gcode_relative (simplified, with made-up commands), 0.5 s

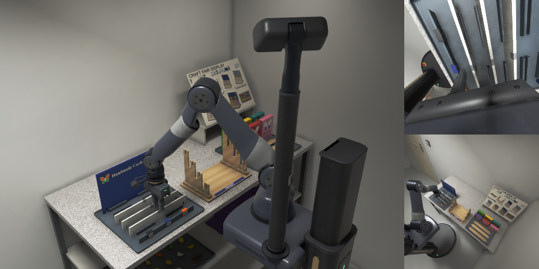R 445 235 877, -1 0 -100, 100 -1 -1, 27. Base. Camera -537 931 1821, 64 -62 -46, -70 -71 -2

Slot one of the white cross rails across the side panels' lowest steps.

G91 G1 X-0.4 Y0.0 Z-31.7 A-0.1 B-0.4 C0.0 S26.7
